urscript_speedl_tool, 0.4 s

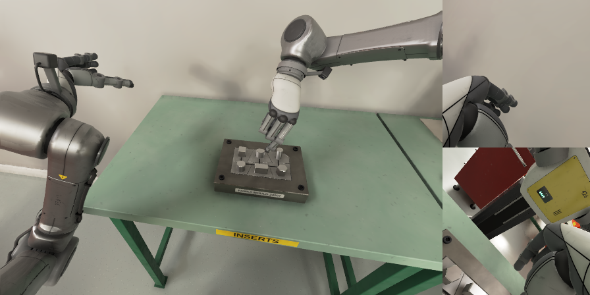R 119 330 397, -30 95 2, -15 -3 -99, 31, tips 13 18 134, 16 84 135, 7 47 80, -11 43 71. L -255 187 467, 51 23 83, 82 16 -55, 104, tips 9 10 133, 25 -112 135, 7 -113 135, -11 -113 131. Base. Camera 488, 0 67 74, 100 0 0

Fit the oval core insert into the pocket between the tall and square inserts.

halt
